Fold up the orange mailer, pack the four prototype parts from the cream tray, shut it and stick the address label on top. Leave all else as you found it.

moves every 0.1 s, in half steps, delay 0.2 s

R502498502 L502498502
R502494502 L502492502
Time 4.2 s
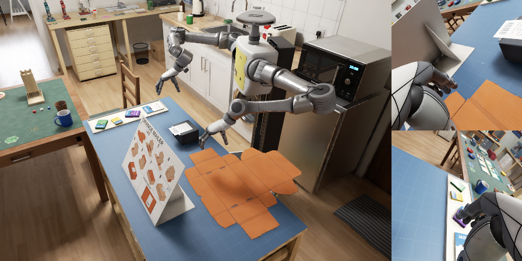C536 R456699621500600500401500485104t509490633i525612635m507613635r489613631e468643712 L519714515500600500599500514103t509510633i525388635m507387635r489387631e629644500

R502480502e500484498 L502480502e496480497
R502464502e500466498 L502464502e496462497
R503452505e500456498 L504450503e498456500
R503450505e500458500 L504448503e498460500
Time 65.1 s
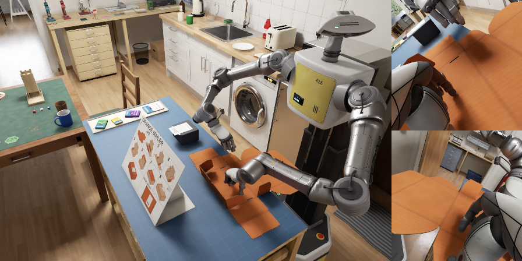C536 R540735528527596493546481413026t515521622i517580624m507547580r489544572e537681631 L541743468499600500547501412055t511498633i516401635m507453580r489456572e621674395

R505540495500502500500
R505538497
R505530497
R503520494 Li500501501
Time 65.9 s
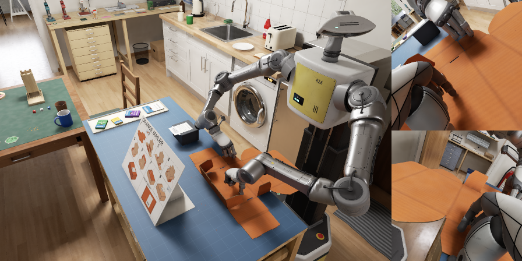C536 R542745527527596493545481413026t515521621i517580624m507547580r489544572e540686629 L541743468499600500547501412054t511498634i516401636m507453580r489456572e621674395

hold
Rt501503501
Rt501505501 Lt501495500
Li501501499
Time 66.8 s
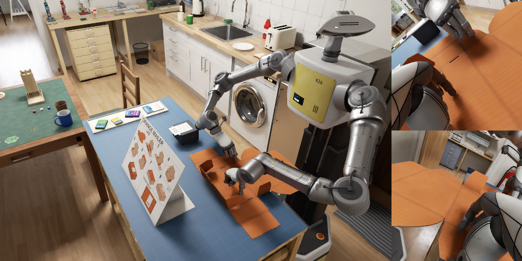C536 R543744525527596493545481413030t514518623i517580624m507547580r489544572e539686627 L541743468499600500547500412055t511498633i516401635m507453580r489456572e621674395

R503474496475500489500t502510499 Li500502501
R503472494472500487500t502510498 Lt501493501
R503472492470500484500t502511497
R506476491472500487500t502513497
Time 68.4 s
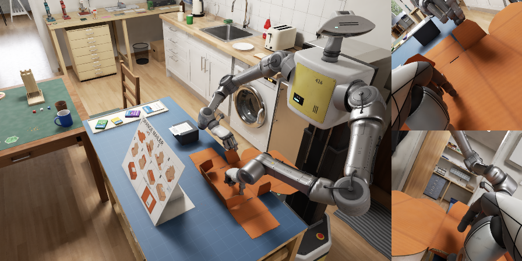C536 R544731522538586466540451422024t515524621i517580624m507547580r489544572e548693632 L541743467499600501547501412054t511498634i516401636m507453580r489456572e621674395

R521488461505502505500t500500501
R522498457507502507500t500499500 Lt501492501
R523508453509502508500t500499500 Li500503500
R523516451511502508500t500498499
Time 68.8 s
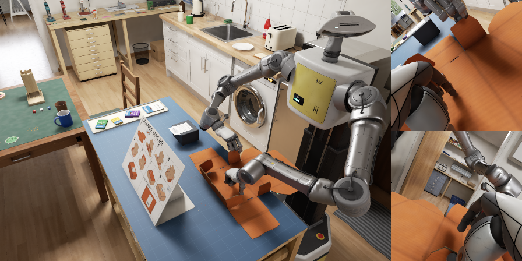C536 R549729514535588468541455421023t515524623i517580624m507547580r489544572e545692628 L541743467499600500547501412054t511497634i516400636m507453580r489456572e621674395

R523520449510502510500
R523522453t500498499
R519524461 Li500504500
R516528470
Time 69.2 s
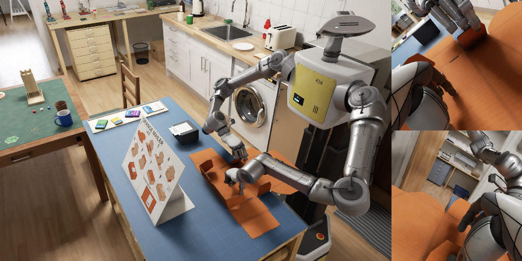C536 R553733504529592475543464417026t515522623i517580624m507547580r489544572e539692620 L541743467499600500547500412054t511497634i516400635m507453580r489456572e621674395

R510532477
R509528485
R506522491
R503514494 Li499505501
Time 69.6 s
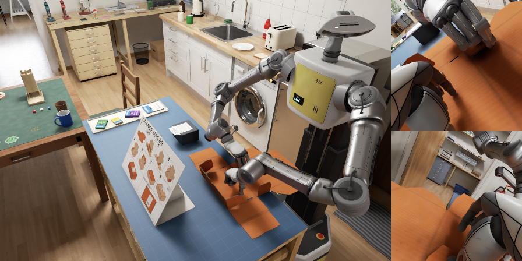C536 R556739498529592475543464417027t515521622i517580624m507547580r489544572e539697613 L541743467499600500547500412054t511497634i516400635m507453580r489456572e621674395

hold
hold
R496486511501504516500t500503501i500497500 Li500505501
R491470525500510533500t500501500i500498499e483456540
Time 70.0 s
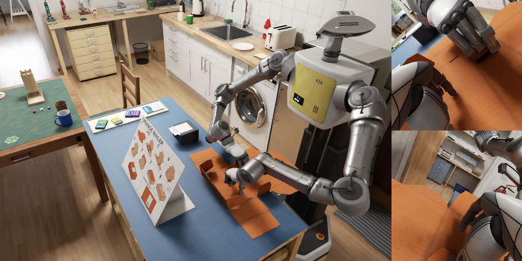C536 R557741497529592475543464417027t515521622i517580624m507547580r489544572e540698612 L541743467499600500547500412055t511498634i516400635m507453580r489456572e621674395

R487466538498512544500t500505499i501494498m500500499r500500498e484446554 Lt501491501i500506501
R488472547497512552500t500508499i501492498m500500496r500500497
R487482548498510557500t501511498i502490497r500500497
R486492546498508558500t500508499i501493499m500500497r500500497 Li500506501
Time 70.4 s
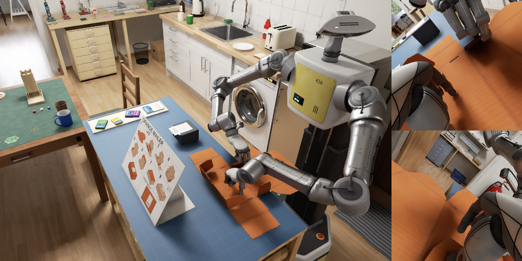C536 R554736503501596474545476414021t515524621i517576622m507547579r489544571e537690619 L541743467499600500547500412054t511497634i516400635m507453580r489456572e621674395

R483500540496506556500t500508499i501492499m500500497r500500497
R486502532494504554500t500508499i501493499m500500497r500500497e566540542
R492502521493502548500t499497502i499504503m500500505r500500504e579558533
R498502510495502538500t499498502i499503503e575558524 Li500507501
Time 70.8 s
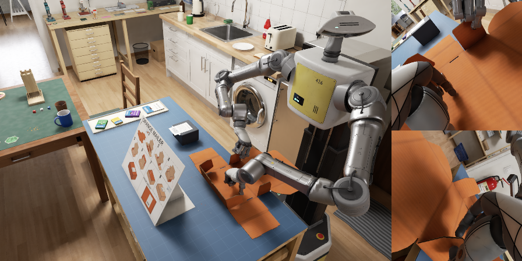C536 R549734513459587471546493412005t517535620i519565621m507547574r489544567e540685631 L541743467499600500547500412054t511497634i516400635m507453580r489456572e621674395

R500504502498502522500t500501502i500500503e553542510
Ri500496501e530526503
R498504500t501505500i501495500e518516501
R500504500500500500500t501505500i500495500e516514501
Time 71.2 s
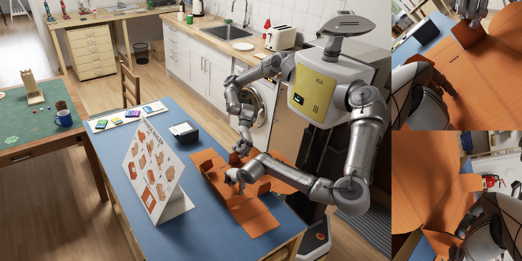C536 R548734515441574469546500411004t517536622i519566624m507547580r489544571e555695636 L541743467499600500547500412054t511498634i516400635m507453580r489456572e621674395

Rt501505500i501494500e510510500
R500502498t501505500i500495500
Rt500499500i501494500 Lt501490501
Rt500503498i500497498
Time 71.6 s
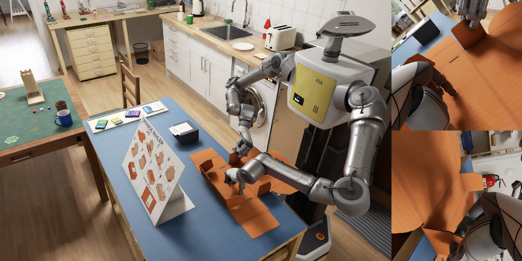C536 R548734515441574469546500411000t518541623i519560624m507547580r489544571e558698637 L541743467499600500547500412054t511498634i516401635m507453580r489456572e621674395

Rt501508497i501494496m500500497r500500498
Rt501512496i501492495r500500497 Li500507502
Rt501509497i501495497m500500497r500500497
Rt500508497m500500497r500500497 Li500507501
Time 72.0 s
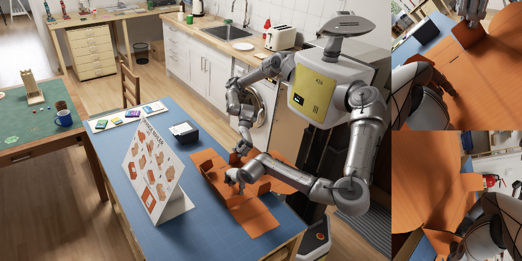C536 R548734515441574469546500411000t518542622i520557623m507547578r489544570e558698636 L541743467499600500547500412054t511498634i516400635m507453580r489456572e621674395

Rt500506498m500500497r500500497
Rt500504498i501497498m500500497r500500497
Rt500505498i501495497m500500497r500501497
Rt500506498i501494497m500500497r500501497
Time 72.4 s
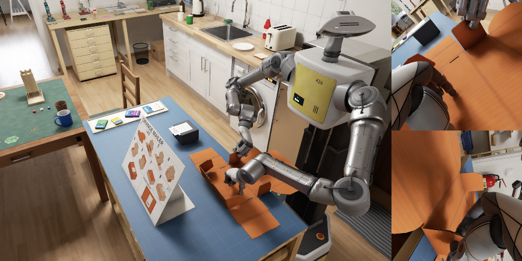C536 R548734515441574469546500411000t518543622i519558623m507547575r489544566e558698636 L541743467499600500547501412054t511497634i516401636m507453580r489456572e621674395

Rt500508497i501493496m500500497r500501497
Rt501509497i502492496m500500497 Li501508500
Rt501510496i502491495m500500497r500501498
R496496497503500492500t501510496i502490495m500501498
R493492495509500483500t501510496m500501498r500501499
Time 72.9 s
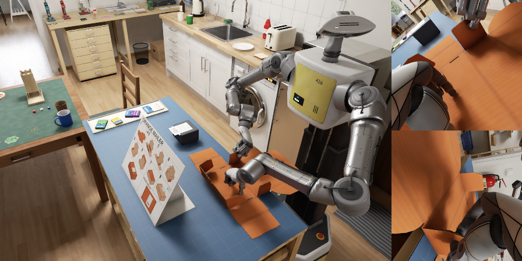C536 R548734515441574469546500411000t519544622i520558623m507548570r489545562e558698636 L541743467499600500547501412054t511497634i516401636m507453580r489456572e621674395

R483488491515500474500t501509496 Lt502489500
R474484485521500463500t501510496e427466456
R469482482525500454500t501510496
R463484479526500448500t501510496 L505526497
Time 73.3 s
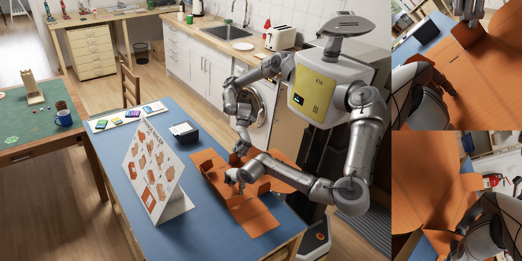C536 R546733514450583474546500411000t519544622i521558623m507549568r489546560e552696633 L541743467499600500547500412054t511498634i516400635m507453580r489456572e621674395

R459488478528500446500t501510496 L504494499
R457492478528500448500 L504454499
R462494477528500448500 L504416501500502500500t500501500
R469496480528500448500 L506398503t499508500i500496500
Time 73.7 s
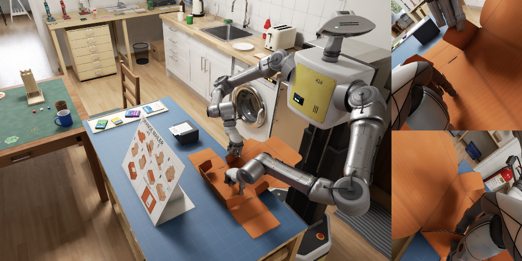C536 R541731512484598492546500411000t519544622i521558623m507549567r489546560e537690620 L541742467500600500547500412046t512491634i516404635m507453580r489456572e621673395

R473502483519500461500 L491406496506500503500t498509500i499493500
R470508484510500479500 L466422484513498506500
R470514486505500493500 L443446469521496510500
R474518485 L426472460524494514500
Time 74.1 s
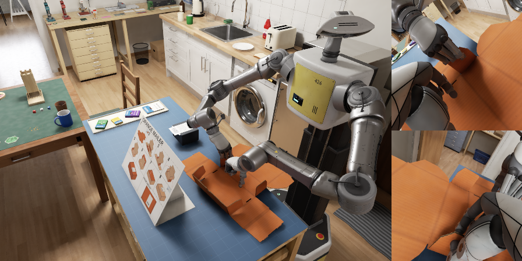C536 R534731508521597510546499411000t519544622i521558623m507549567r489546560e530689605 L540723467498600501547502412049t511495634i517404636m507453580r489456572e620663391

R476520486 L418486457528494515500
R480520488 L416488456527494517500
R483528493502502500500 L417488454527492517500
R483536495t501511496 L418492457527492517500
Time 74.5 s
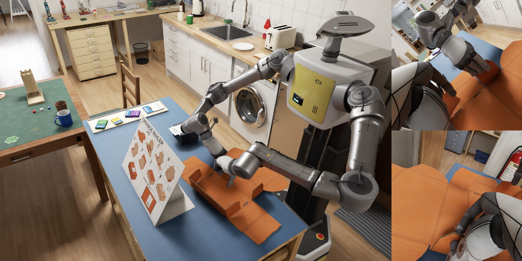C536 R528734504525596512547499412000t519544622i521558623m507549567r489546560e528690598 L524715459489598519549522415053t511497634i516401636m507453580r489456572e619663392

R486532498t501511496 L444496472518494511500
R496520499 L480500488
Rt501514495
hold
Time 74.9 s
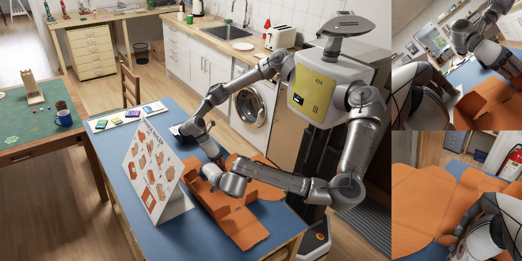C536 R525737503525596512546499411000t518541622i521557622m507549567r489546560e528690596 L508713452477591536549543424053t511497634i516401636m507453580r489456572e614671398

hold
hold
hold
hold
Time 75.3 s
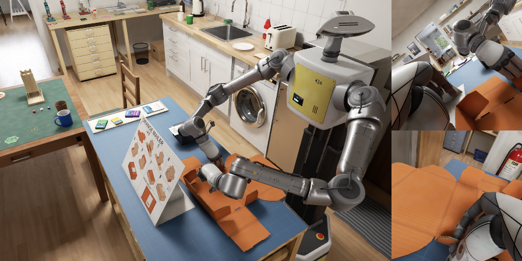C536 R524738503525596512546499411000t518540623i521556621m507549567r489546560e528690596 L507713451477591536549543424053t511497634i516401636m507453580r489456572e615671397

hold
R513504506 L534502516489512496500e499482492
R526496513 L565506534477524492500e501468484
R539496521500502500500 L576504542473528491500e499466486
R544498526500506500500 L578504543474528489500e494468491
R546498527500508500500 L576506542472530489500e491470494
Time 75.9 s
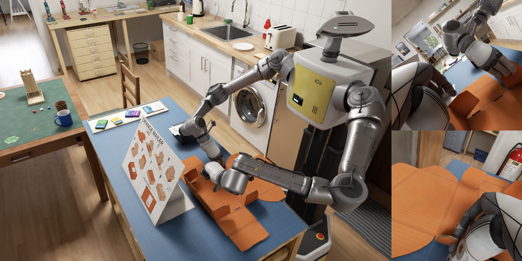C536 R527737503525596513546500411000t518541623i521557623m507549567r489546560e529690597 L514714454482594530543534417053t511497634i516401636m507453580r489456572e616667395

R546498525500506500500t501511495i500491496 L576508542472530489500e484472499
R544498524500506500500t501509496i500492496 L576508542474528487500e484476501
R545498522500506498500t501509496i501493496 L570506539475526489500e479478504
R544498524500506498500t501509496 L544504524485518493500
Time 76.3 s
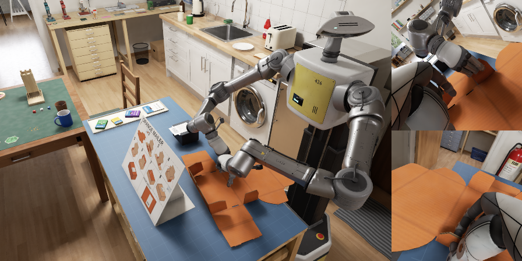C536 R536737509525596511542500409000t518542623i520557623m507549567r489546560e532692606 L531716463494599511526513404053t511497634i516401636m507453580r489456572e615661393

R543498522500504500500t501510496i502492496 L517500509494506497500
R528498513500502500500t501511495i502491495
Rt501512495i502490495
R504500501500500498500t501512494i501490494
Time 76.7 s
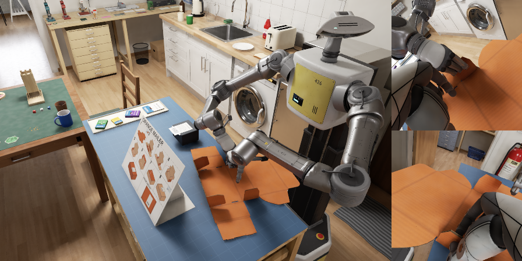C536 R545736514525596510538500408000t518542623i520557623m507549567r489546560e536693614 L541717467499600500514500401053t511497634i516401636m507453580r489456572e613657393

R502500500t500510495i500491495
Rt500511495i500490495
Rt500509497i501493497
Rt500509497
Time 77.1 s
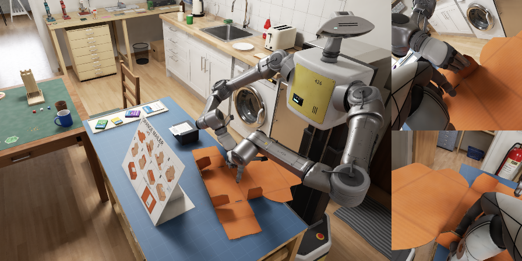C536 R547736514526596510538500407000t518542622i520557623m507549567r489546560e536693614 L541717467500600500514500401053t511497634i516401636m507453580r489456572e613657393

R504500503t500509496 L504498503
Rt500509496
Rt500509496
Rt500509496
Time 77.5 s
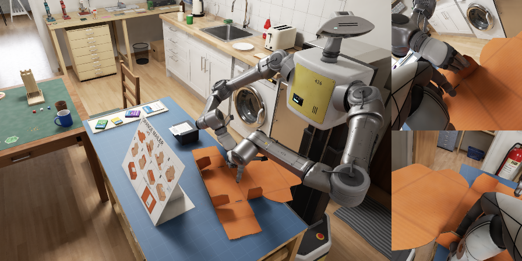C536 R547736514526596510538500407000t518542623i520557623m507549567r489546560e536693614 L541717468500600500514500401053t511497634i516401636m507453580r489456572e613657393

Rt500509496
Rt500509496 L496520501500506500500
Rt500509496 L481558503500516500500
R505498497t500504498i501496498 L471586503500522500500
R510492490t500500501i500499500 L467592502500524500500
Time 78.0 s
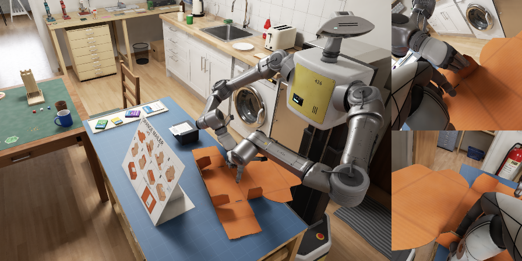C536 R547736514526596510538500407000t518542623i520557623m507549567r489546560e536693615 L540718468500600500512500401053t511497634i516401636m507453580r489456572e612658394

R512490488499502506500t500499500i500501500 L473582503500520500500
R509492494495502515500 L485566503498512502500
R508494499491502527500t500499499i500501499 L496550501498506502500
R508496501487504538500i500501500 L500538500e491516517
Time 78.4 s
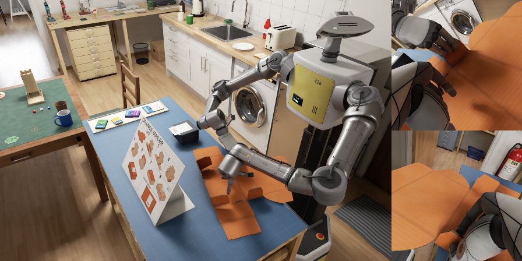C536 R548736513524597510537500407000t518541624i519558624m507549567r489546560e536693613 L533738468501600501496501400053t511497634i516401636m507453580r489456572e604669403

R506498501484506544500t499495499i499505500 L502534498
R502500500484506546500t499493499i499509500m500499506r500498505 L502536498i500499499
R500500500484504546500t499493500i499509501m500498508r500499506
R502500500484504546500m500498508r500499506e534522526
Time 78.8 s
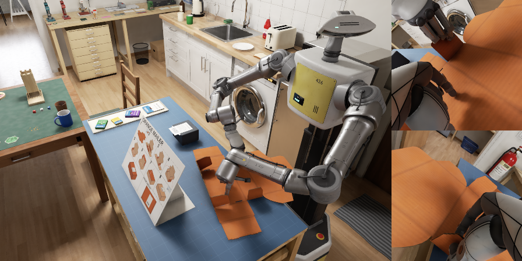C536 R549735512498600501534501406000t518539623i519560623m507549567r489546560e537691619 L533743469500600501493501400055t511498634i516402636m507453580r489456572e602671406

R504498501484504546500t500501500i500499500m500500506r500499506e559548523 Lt500497500
R504498499484504544500i500498500m500501505e584566521
R504500501487504538500t500504500i500496500r500499504e592568519 Li500499501
R502500502490504533500t501505500i501495500e587556516 Lt501497501
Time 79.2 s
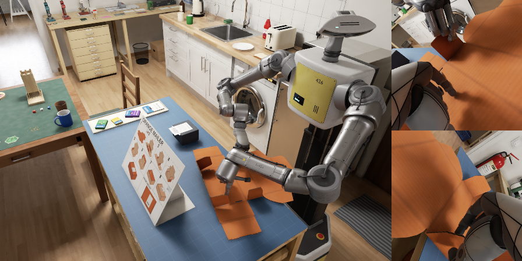C536 R548735512463592489530501405009t517533622i518568624m507546577r489544568e546697624 L532743469500600500493500400055t511499633i516401634m507453580r489456572e602671406

R500500502493504525500t501505500i501495500e569542510
R500500502t501505500i501495500e544526506 Li500499501
R500502502t501505500i500495500e526516503 Lt501496501
R498502502500500500500t501505500i500495500e520512502
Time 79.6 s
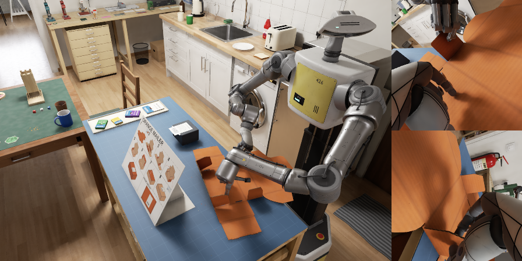C536 R548734512442580483527500404001t518538622i519563624m507547580r489543572e563708628 L532743469500600501493501400055t511498633i516401635m507453580r489456572e602671406

R496502499t500501500i500497500e520512500
R498504500t500503499i500497498r500500499e521514498
Rt501508496i502493495m500500497r500500497e517510497
Rt501512495i502490494 Li499499500
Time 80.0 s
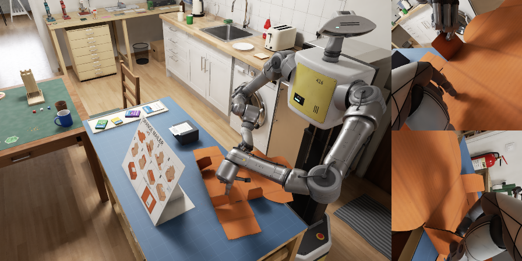C536 R548734513441579483527500404000t518542623i519558625m507547580r489543572e569711628 L532743469500600501493501400054t511498634i517401636m507453580r489456572e602671406

Rt501511496m500500497r500500497
Rt501507498i501494497m500500497r500500497 Lt501496501
Rt500505498i501495498m500500497r500500497
Rt500504499i501496499m500500497r500500497
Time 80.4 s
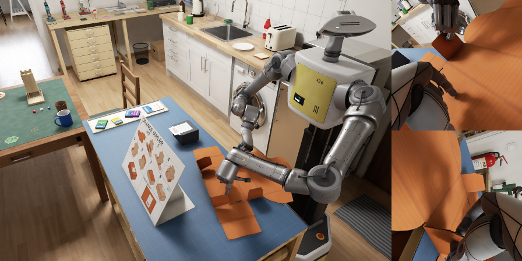C536 R548734513441579483527500404000t518543622i520557623m507548577r489543568e571713627 L532743469500600501493501400054t511498634i516401636m507453580r489456572e602671406

R496502499m500500497r500501497 Lt501495501
R494502499m500500497r500501497
Rt500505498i500495497m500500497r500501497
Rt501506498i501494497m500500497r500501498
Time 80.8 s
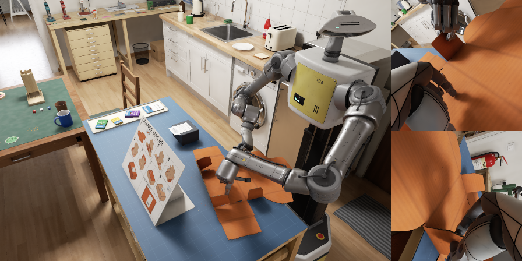C536 R548734513441579483527500404000t518543622i520558624m507548572r489544564e571713627 L532743469500600500493500400054t511498634i516401636m507453580r489456572e602671406

Rt500507497i501493496m500501497r500501498
Rt501508497i502492496r500501499 Lt501495500
R494502497500500498500t501510496i502491495r500501499
R491498496502500490500t501511496i502490495
R484494497506500481500t501511496 L502534500i499499500
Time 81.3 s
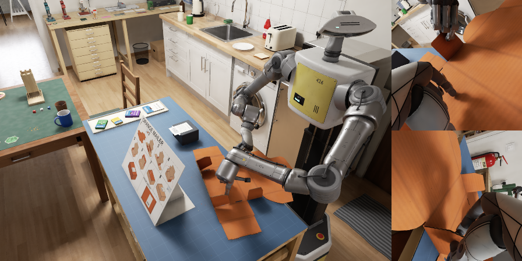C536 R548734513441579483527500404000t518543622i520557623m507549568r489546561e571712627 L532743469500600500493500400054t511498634i516401636m507453580r489456572e602671406

R475490493510500467500t501510496
R467486490514500456500e426478460
R461486489516500448500e423474456
R455488488516500444500
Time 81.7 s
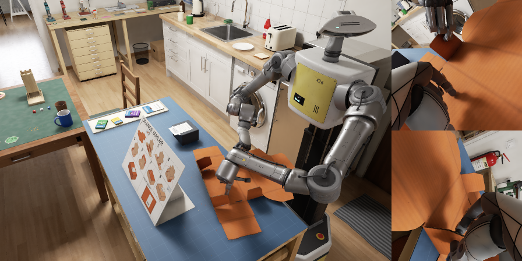C536 R546733512453587487527500404000t519543622i521557623m507549568r489546560e564711624 L532743469500600501493501400054t511498633i516401635m507453580r489456572e602671406

R453492488517500442500
R453494488517500442500 Lt501495501
R453500488516500444500
R453504488515500450500
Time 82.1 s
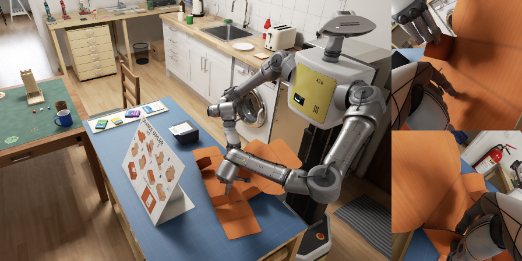C536 R540731510491600498527500404000t519543621i521557623m507549568r489546560e549706614 L532743468500600501493501400054t511497633i516400635m507453580r489456572e602671406

R457508488510500469500 Li501500500
R461510489
R465514492
R467518492 Li500500501
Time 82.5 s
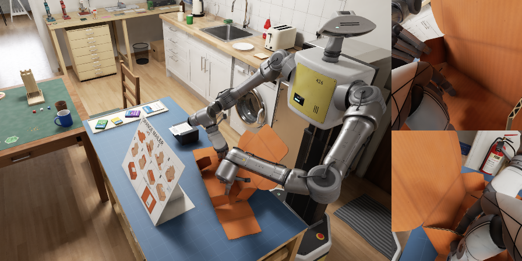C536 R533731508526596508527500404000t519543622i521557623m507549568r489546560e542704602 L532743469500600500493500400054t511497634i516400635m507453580r489456572e602671406

R469522492
R471524493 Lt501494501i500500501
R475524493
R481522494
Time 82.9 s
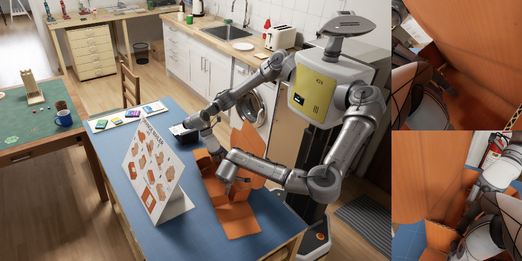C536 R526735506527596508527500404000t518543622i521557623m507549568r489546560e540703599 L532743469500600501493501400054t511497634i516401636m507453580r489456572e602671406

R486516498 Li501501500
hold
hold
hold
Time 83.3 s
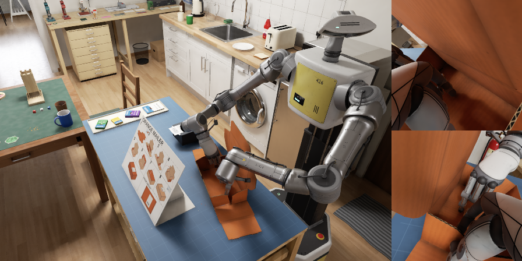C536 R523738506526596508528500404000t519543621i521557623m507549568r489546560e540703597 L532743469499600501493501400054t511497634i516401636m507453580r489456572e602671406

L504490501
L504444501t501494501
L500402502500502500500t500499500
R503506505500500500500i500492496 L500392502502502500500t499504500e493442481
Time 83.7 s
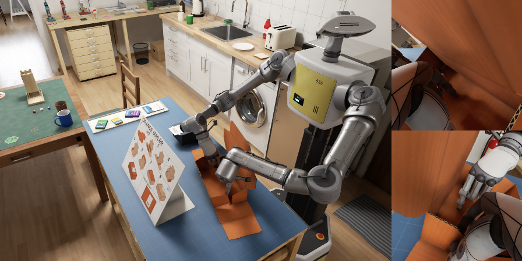C536 R522738505526596508527500404000t518543621i521557622m507549568r489546560e539703597 L533741469500600500493500400049t511493635i517401636m507453580r489456572e602671406

L477406492510492502500t499505499i499500500e494456489
R506506503 L448426483520480504500e492480499
R504506501 L428456473528474503500
L417478467532470504500
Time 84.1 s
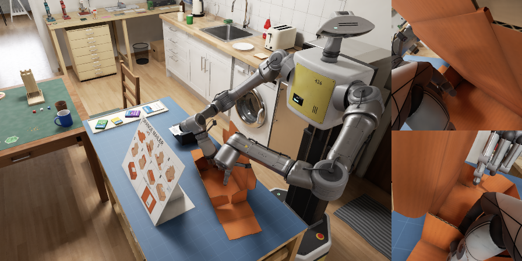C536 R522738505526596508527500404000t518543621i520557622m507549568r489546560e539703597 L528719468499600505497505400052t511496634i516401636m507453580r489456572e602660401

L413490464534466504500
L415496466533466506500
L426516472530470505500
L444540484524474504500e483538538
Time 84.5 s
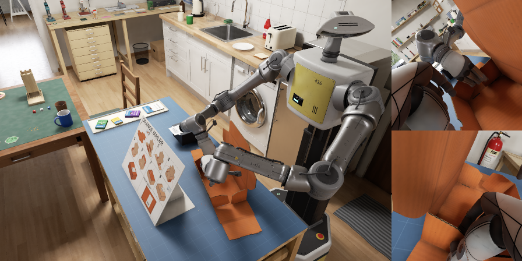C536 R522738505527596508527500404000t518543621i520557622m507549568r489546560e539703598 L509714461493596528519529406053t511497634i516401636m507453580r489456572e600664404

L484558501513484504500e502540523
R504506503500500498500 L521560516e521542506
R504506503502502490500t502511496i501492497 L547538523e537530484
R505506505505502483500 L553508520
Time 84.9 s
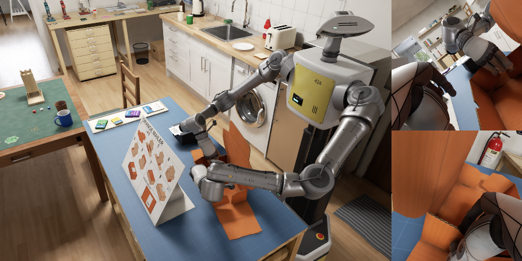C536 R522738505527596508527500404000t518543621i520557622m507549568r489546560e539703598 L501723460486591540531542415053t511497634i516401636m507453580r489456572e598672411

R504506503506502479500 L537498511
R502508502506500479500
R502508502505500483500 L502500502
R502506502504500487500 L502500502
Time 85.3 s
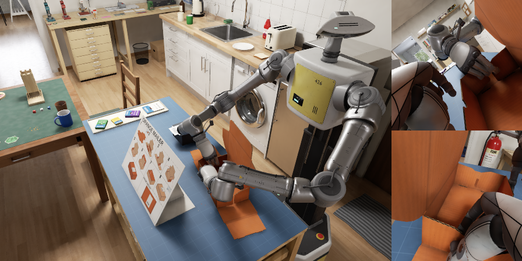C536 R523738506539591510526500403000t518543621i520557623m507549568r489546560e539703595 L509726463485591539531542415054t511497634i516401636m507453580r489456572e606676406

R502506502503500492500
hold
hold
R502506500503500492500
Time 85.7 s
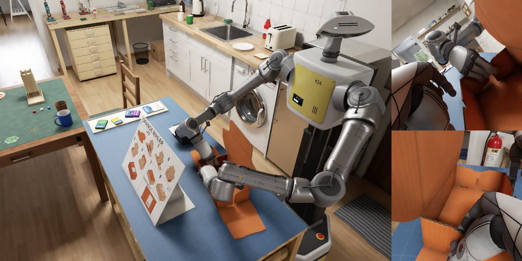C536 R523739506546588512526500403000t519543621i520557623m507549568r489546560e538703592 L509726463485591540531542415054t511497634i516401636m507453580r489456572e606676406

R502506500505500485500
hold
hold
R504510503505498497500
